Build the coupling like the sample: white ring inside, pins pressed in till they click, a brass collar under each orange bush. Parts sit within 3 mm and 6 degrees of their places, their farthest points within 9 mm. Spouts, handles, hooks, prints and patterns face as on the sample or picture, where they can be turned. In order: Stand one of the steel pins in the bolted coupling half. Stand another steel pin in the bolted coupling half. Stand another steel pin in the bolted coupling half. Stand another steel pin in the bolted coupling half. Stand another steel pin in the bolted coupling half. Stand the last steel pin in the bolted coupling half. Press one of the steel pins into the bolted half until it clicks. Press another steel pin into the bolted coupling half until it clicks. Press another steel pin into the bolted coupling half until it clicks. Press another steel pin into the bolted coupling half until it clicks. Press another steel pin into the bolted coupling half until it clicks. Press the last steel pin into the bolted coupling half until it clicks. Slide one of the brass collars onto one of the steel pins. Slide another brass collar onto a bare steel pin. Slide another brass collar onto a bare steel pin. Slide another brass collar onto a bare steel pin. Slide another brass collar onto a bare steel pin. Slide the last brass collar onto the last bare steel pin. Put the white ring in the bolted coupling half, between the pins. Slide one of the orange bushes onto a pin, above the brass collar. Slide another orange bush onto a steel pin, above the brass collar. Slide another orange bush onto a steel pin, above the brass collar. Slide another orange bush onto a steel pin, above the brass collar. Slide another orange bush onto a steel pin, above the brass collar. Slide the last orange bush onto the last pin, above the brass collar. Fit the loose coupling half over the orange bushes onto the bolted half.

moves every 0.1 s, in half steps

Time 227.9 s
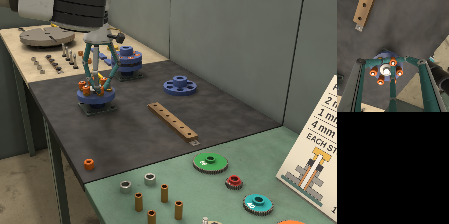C526 R451608514497600499412497452015t500487697i512508698m488507698e460528424

hold
R496518498
Rt500536483i455473472m546473471
hold
R496512498
R495504497
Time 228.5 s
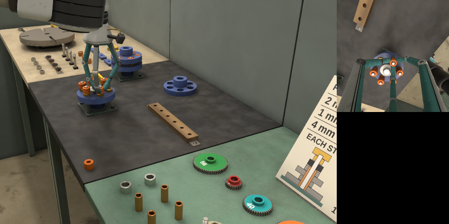C526 R451608515497600499412497452015t500487697i512508698m488508698e460528424

R495500497t500518493i475485489m525485489
R495500497t500501500i500500501m501500500
Rt500499500i501501500m500501500
Rt500499500i501501500m499501500
